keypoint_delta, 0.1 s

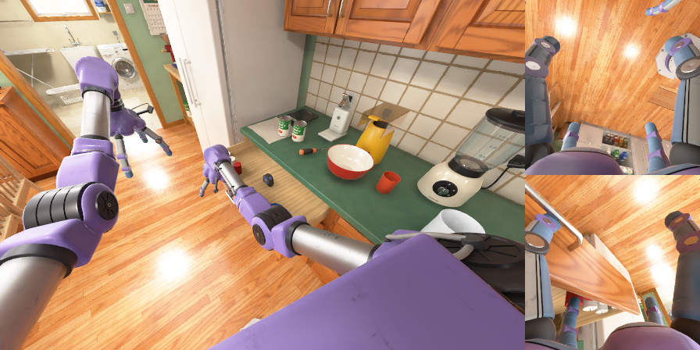R -247 704 666, -20 93 32, -73 -36 59, 195, tips 0 -107 180, 110 0 179, 0 109 179, -109 0 179. L -482 417 538, -6 100 -4, 97 7 23, 195, tips 0 110 179, 110 0 179, 0 -110 179, -110 0 179. Camera 791, 0 70 71, 100 0 0

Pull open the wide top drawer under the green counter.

R497500499496499500506502499t500499500i500500500m500500500r500500500 L500500500
